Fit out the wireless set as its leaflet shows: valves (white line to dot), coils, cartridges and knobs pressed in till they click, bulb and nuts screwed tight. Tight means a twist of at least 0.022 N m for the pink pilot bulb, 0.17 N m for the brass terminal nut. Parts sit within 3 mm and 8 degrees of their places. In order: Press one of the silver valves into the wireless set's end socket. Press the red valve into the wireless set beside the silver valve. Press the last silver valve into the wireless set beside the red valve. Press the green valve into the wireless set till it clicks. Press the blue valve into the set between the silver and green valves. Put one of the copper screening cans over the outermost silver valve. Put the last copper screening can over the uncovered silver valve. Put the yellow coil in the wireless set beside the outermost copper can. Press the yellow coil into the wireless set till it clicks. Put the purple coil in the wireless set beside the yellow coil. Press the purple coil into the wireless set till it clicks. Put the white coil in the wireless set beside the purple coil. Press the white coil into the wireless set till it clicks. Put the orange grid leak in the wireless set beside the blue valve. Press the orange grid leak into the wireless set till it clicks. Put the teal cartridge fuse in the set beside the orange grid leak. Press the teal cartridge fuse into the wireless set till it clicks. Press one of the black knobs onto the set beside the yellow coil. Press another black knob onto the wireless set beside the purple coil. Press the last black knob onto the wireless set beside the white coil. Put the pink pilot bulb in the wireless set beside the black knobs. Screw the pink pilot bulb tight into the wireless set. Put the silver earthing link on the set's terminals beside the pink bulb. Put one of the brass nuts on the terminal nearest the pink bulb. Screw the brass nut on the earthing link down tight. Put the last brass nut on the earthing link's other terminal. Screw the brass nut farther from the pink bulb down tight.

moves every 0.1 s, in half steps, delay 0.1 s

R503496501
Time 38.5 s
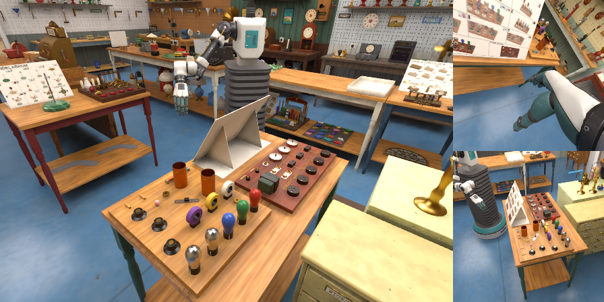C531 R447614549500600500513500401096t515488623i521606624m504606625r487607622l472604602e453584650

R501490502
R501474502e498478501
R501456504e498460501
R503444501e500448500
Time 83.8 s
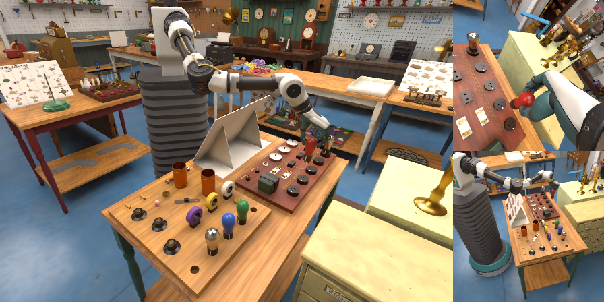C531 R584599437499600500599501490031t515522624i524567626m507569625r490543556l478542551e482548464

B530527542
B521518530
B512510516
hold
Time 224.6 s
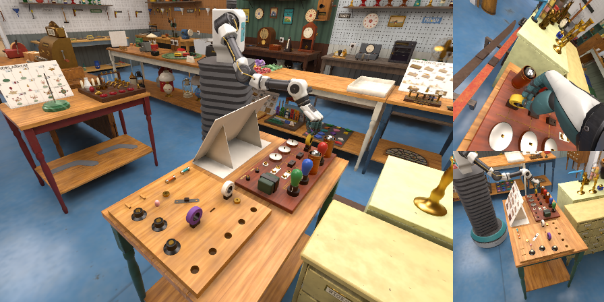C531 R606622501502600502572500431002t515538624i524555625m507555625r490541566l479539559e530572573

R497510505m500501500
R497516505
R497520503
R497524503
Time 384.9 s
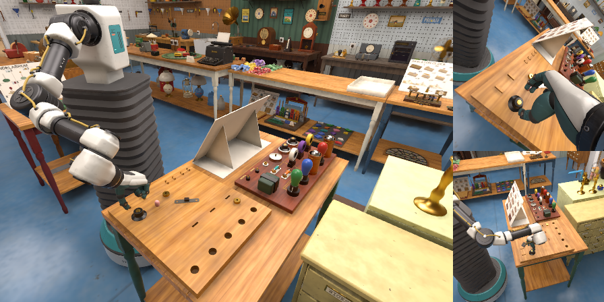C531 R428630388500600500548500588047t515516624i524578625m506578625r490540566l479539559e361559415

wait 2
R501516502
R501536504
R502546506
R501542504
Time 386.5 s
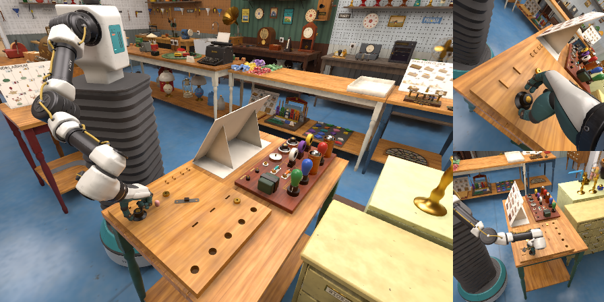C531 R428642389501600500548500588047t515516624i524578625m506578625r490540566l479539559e369566421

Rt500505500i500496500m500495500
Rt500504500i500496500m500495500
Rt500504500i500496500m500495500
Rt500504500i500496500m500495500
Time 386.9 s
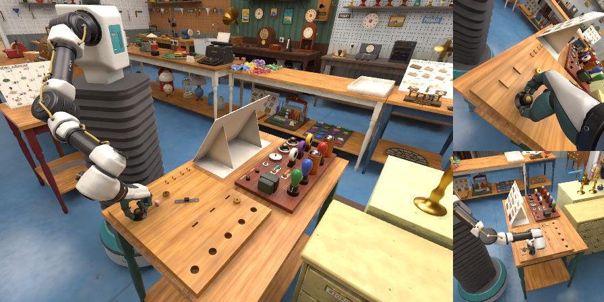C531 R428642389501600500548500588034t515522624i524571625m506570625r490540566l479539559e369566421

Rt500504500i500496500m500495500
Rt500504500i500496500m500495500
Rt500499500i500496500m500499500
Rt500499500i500496501m500501500
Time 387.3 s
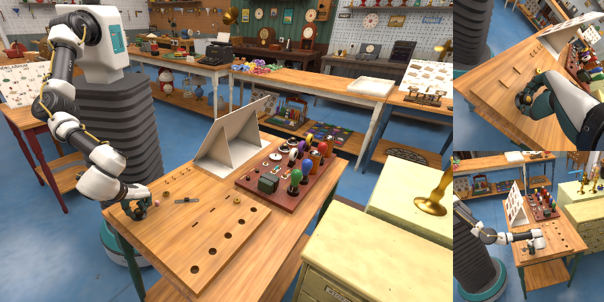C531 R428642389501600500548500588026t515525625i524566625m506566626r490540566l479539559e369566421

Ri500496501
Ri500495500
Rt500505499i500498499m500497499
Rt501510498i499497498m500495498r500500497l500500498
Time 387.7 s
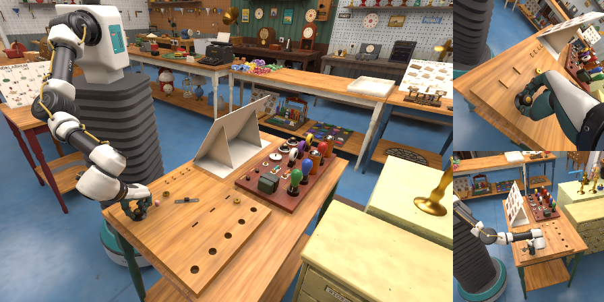C531 R428642389501600500548500588026t515523625i524562626m506567626r490540566l479539559e369566421

Rt501509498i499498499m500496499
Ri499496499r500500497l501500497
R499492504t501509498i499495499m500496499r500500497
R501476502t501510498i499494498m500495498r500500497l501501498
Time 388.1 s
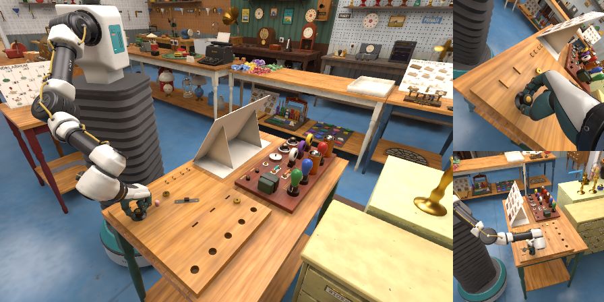C531 R428642389501600500548500588024t515526624i524563626m506565625r490540563l479539557e369566420

R502456499500504500500r500500497l500500498
R507446489500512500500r500500497l500500498
R513452481501518502500l500500498
R518466473501524502500r500501497l500501498
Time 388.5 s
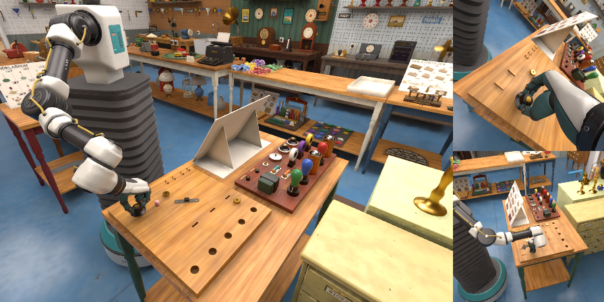C531 R429635387500600500553500585023t515525624i523563625m507565625r490540559l479540554e365563418

R520476472500526500500
R513488483500518500500
Ri500496499r500501499l500501499
R501496502
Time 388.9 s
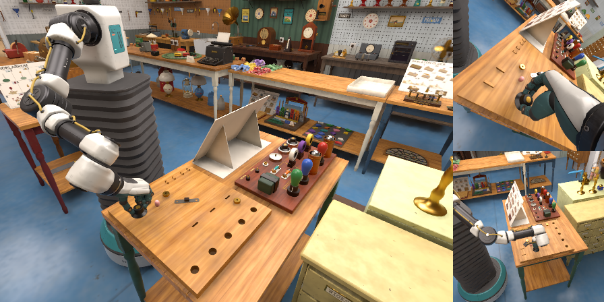C531 R433631382500600501564500577023t515526624i523562625m507565625r490541557l479541552e367560416

hold
Rr499501499
B502501504
B507503516
B515506533
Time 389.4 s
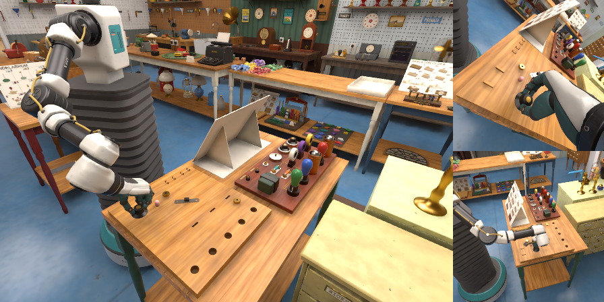C531 R433631382500600500564500577023t515526624i524562625m507565625r490542556l478541551e368560416

B522509548
B527512558
B530514565
B531514566
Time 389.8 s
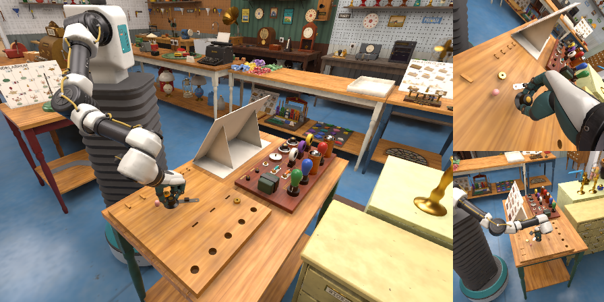C531 R461631395500600501553500585023t515526624i524562625m507565625r490542556l478541551e393560420

B528512560
B523510550
B516507537
B509504521
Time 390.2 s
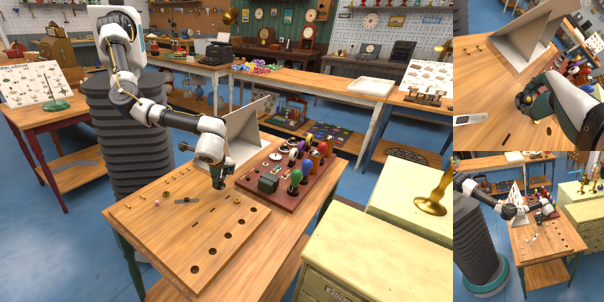C531 R498632419499600500537500593023t515526624i524562625m507565625r490542556l478541551e424560431

R492494501499500498500 B505501511
B508500516
B515501531
B523501547
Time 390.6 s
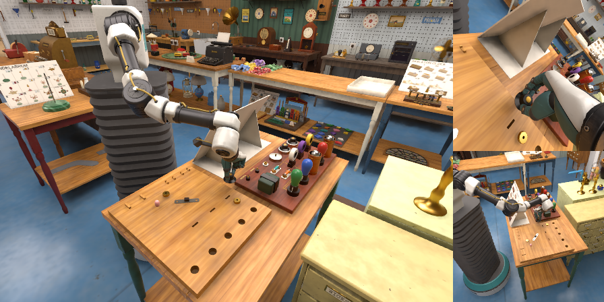C531 R507631427500600500531500595023t515526624i524562625m507565625r490542556l478541551e434560434

B530502558
Rt501511498m499495499r500501500 B533502565
B533503566
B530502561
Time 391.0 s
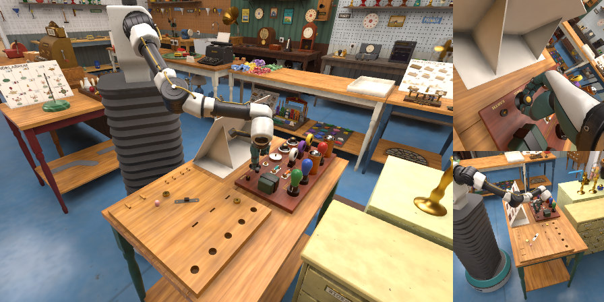C531 R537632452500600500515500599023t515526624i524562625m506565625r490542556l478541551e463561447

B526502551
B519501538
B510501521
hold
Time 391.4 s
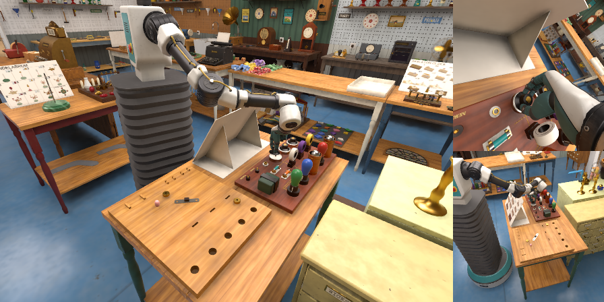C531 R559632479499600499499501600022t515526624i524563625m506565625r490543556l478541551e486560462

R492494496
hold
hold
hold
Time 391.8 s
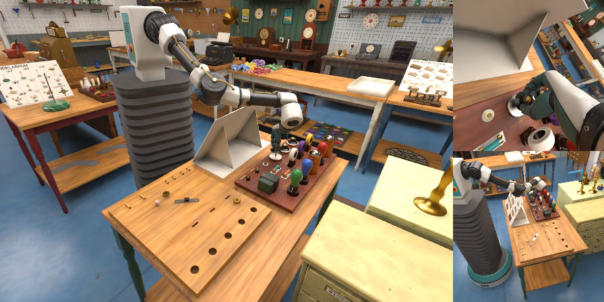C531 R560631481500600500498500600022t515526624i524563625m506565625r490543556l478541551e488560464

hold
Rt500510498m500494498
hold
hold
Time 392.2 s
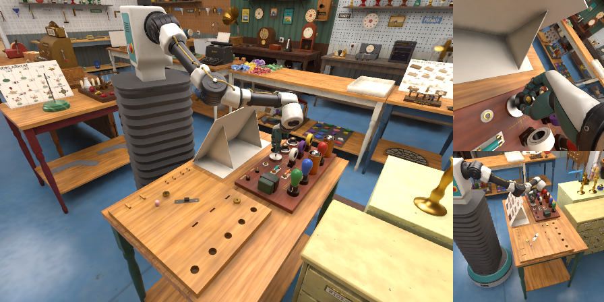C531 R560632481500600500498500600022t515526624i524563625m506565625r490543556l478541551e488560464

R497496497
R497496492
hold
R499494498
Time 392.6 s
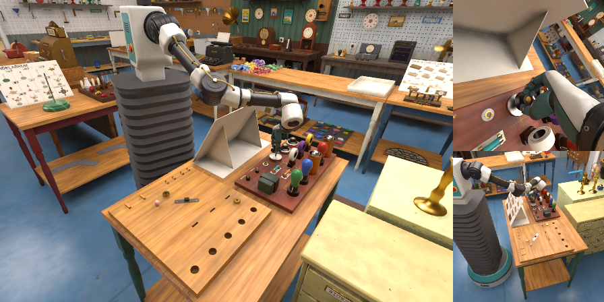C531 R560632480500600500498500600023t515526625i524563625m506565625r490543556l478541551e488560464

hold
R496496501
hold
hold
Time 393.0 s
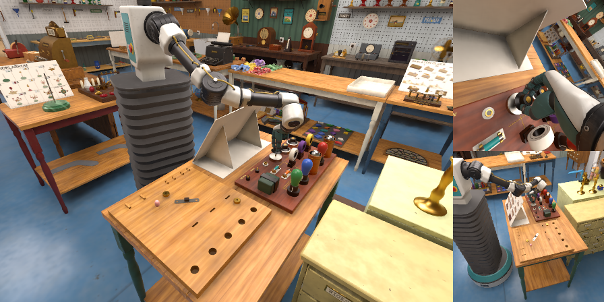C531 R561631480500600500498500600023t515526625i524563625m506565625r490543556l478541551e489560464

hold
hold
R498500501
R498504501
R496506501
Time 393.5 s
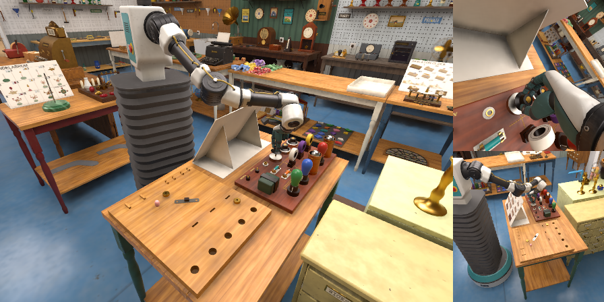C531 R561632480500600500498500600023t515526625i524563625m506565625r490543556l478541551e489560464

R496506501
R498506501
R498506501
R496506501
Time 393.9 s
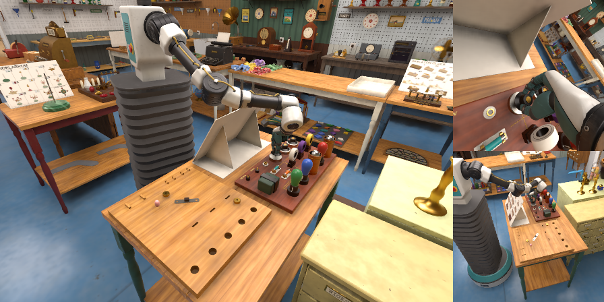C531 R561634479500600500498500600023t515526625i524563625m506565625r490543556l478541551e489561466

R496506501
R496504501
R497504503
R497504503
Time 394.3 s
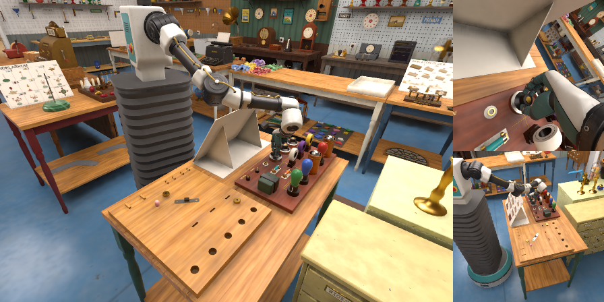C531 R560636479500600500498500600022t515526625i524563625m506565625r490543556l478541551e490562468

R496504501
R496504501
R496504501
R497504503
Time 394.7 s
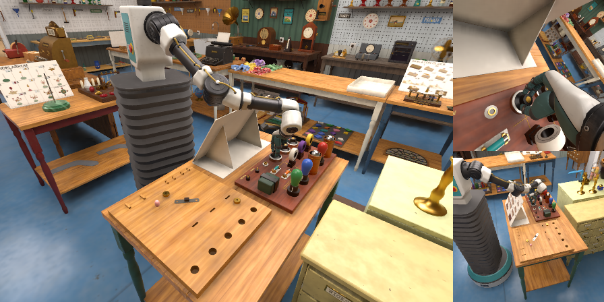C531 R560638479500600500498500600022t515526625i524562625m506565625r490543556l478541551e491562469

R496506501t499511497i499496499m500494497
Rt499513497i499495499m500493497
R499496503t500514496
R499496503t500515496i499494498m500492497
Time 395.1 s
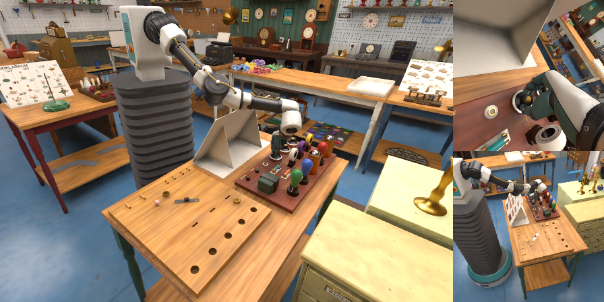C531 R560638479500600500498500600022t515526624i524562625m506564624r490543556l478541551e491562470

hold
Rt500514496
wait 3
R497500503t500519494i498492498m500491496
R497504503t501520494m500490496
R497508503
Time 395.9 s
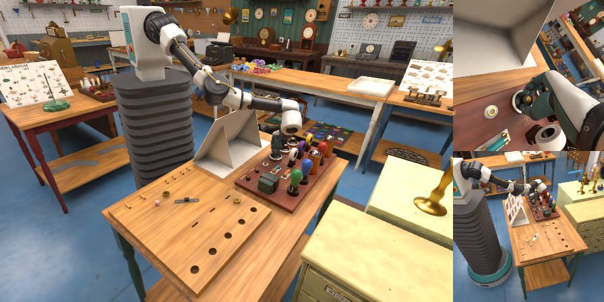C531 R560638479500600500498500600022t515526624i524562625m506564624r490543556l478541551e491562470

R497512503
R497516503
R496518501
R496522501t502520494i499491497m499492498
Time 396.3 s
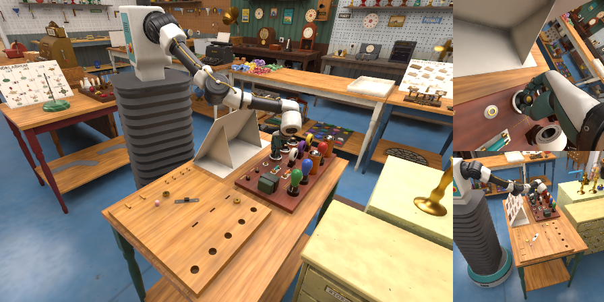C531 R561638479500600500498500600022t515526624i523562625m507564624r490543556l478541551e492563471

R496526501
R501498502
R499498503
hold
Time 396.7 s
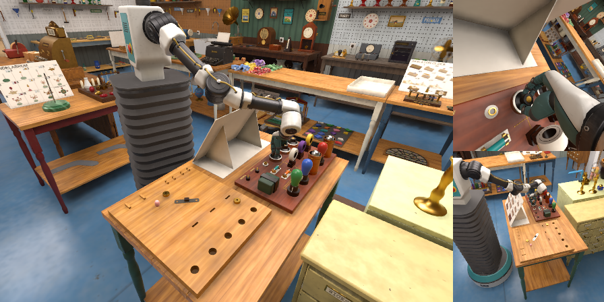C531 R560639479500600500498500600022t516526624i524562625m506564624r490543556l478541551e493562472

hold
hold
hold
R497500503t501517496i498492498
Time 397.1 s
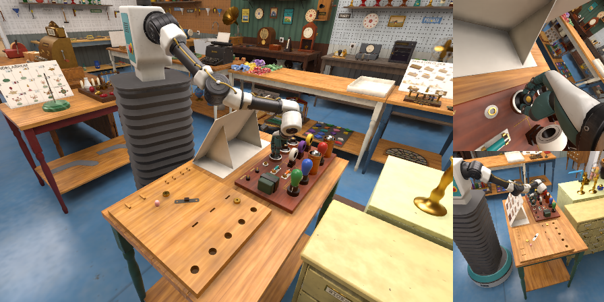C531 R560639479500600500498500600022t516526624i524562625m506564624r490543556l478541551e492563471

Rt500507499i499497499m500497499
Rt500499500i500501500m500501500
R498498501500502500500t500498500i500503500m500503500
R498496501t500496500i500505500m500505500
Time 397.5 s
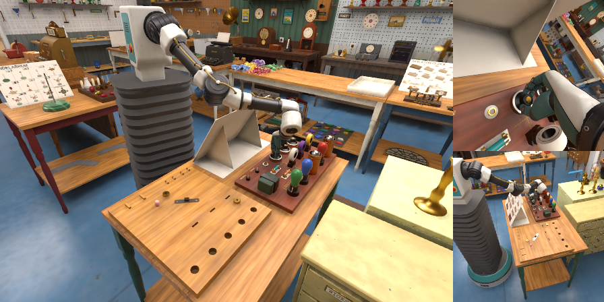C531 R560639479500600500498500600024t516525624i524563625m506565624r490543556l478541551e491563470

R498492501t500493500i500512500m500509500r500499502l500499501
R497472503t500495500m500507501r500498506l501498505
R496452506t500498500i500506500r500500505l500499504
R495442516500504500500r500500503
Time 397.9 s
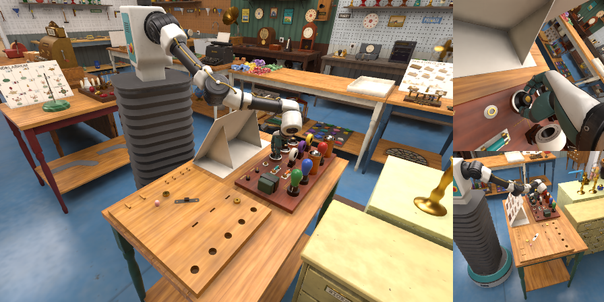C531 R561637479500600500499500600039t516519624i524574625m506573625r490541559l478540553e491562469

R494446532500508500500r500500502l500500502
R492466547500512500500r500500502
R492484551500512500500r500500502
R496496537502508499500r500500502l501500502
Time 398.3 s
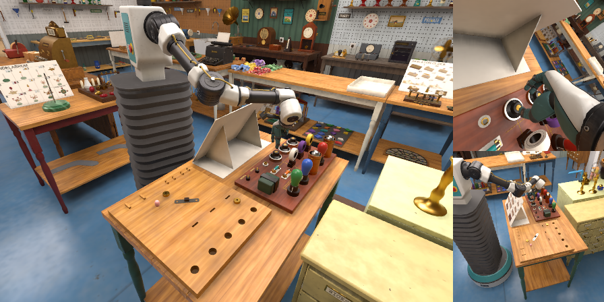C531 R560628485500600499503501600041t516519624i524575625m506574625r490541563l478540557e486559460

R497496518
hold
Rr500499501l500499501
hold
